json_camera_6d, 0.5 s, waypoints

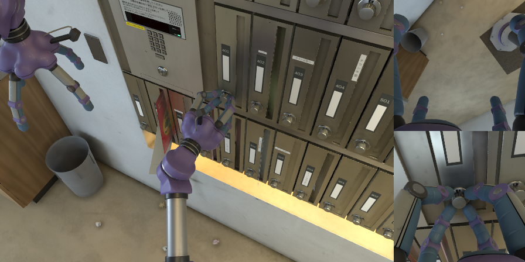R 78 -91 1047, 50 -72 48, 59 69 41, 29, tips 0 -26 178, 25 1 179, -1 23 179, -23 0 178. L -363 -96 874, 8 59 80, 90 30 -31, 195, tips 0 110 179, 110 0 179, 0 -110 179, -110 0 179. Camera 1881, -8 -59 -80
{"right": {"position": [0.078, -0.091, 1.047], "rotation": [0.629, -0.080, -0.773, 0.595, 0.690, 0.412], "gripper": 0.029, "thumb": [0.000, -0.026, 0.178], "index": [0.025, 0.001, 0.179], "middle": [-0.001, 0.023, 0.179], "ring": [-0.023, 0.000, 0.178]}, "left": {"position": [-0.363, -0.096, 0.874], "rotation": [0.427, -0.747, 0.509, 0.901, 0.303, -0.312], "gripper": 0.195, "thumb": [0.000, 0.110, 0.179], "index": [0.110, 0.000, 0.179], "middle": [0.000, -0.110, 0.179], "ring": [-0.110, 0.000, 0.179]}}

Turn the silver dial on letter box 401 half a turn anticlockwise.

{"right": {"position": [0.058, -0.063, 1.028], "rotation": [0.624, -0.085, -0.777, 0.601, 0.687, 0.407], "gripper": 0.100, "thumb": [0.000, -0.060, 0.179], "index": [0.060, 0.000, 0.178], "middle": [0.000, 0.060, 0.179], "ring": [-0.060, 0.000, 0.179]}, "left": {"position": [-0.363, -0.096, 0.874], "rotation": [0.427, -0.747, 0.509, 0.901, 0.303, -0.312], "gripper": 0.195, "thumb": [0.000, 0.110, 0.179], "index": [0.110, 0.000, 0.179], "middle": [0.000, -0.110, 0.179], "ring": [-0.110, 0.000, 0.179]}}
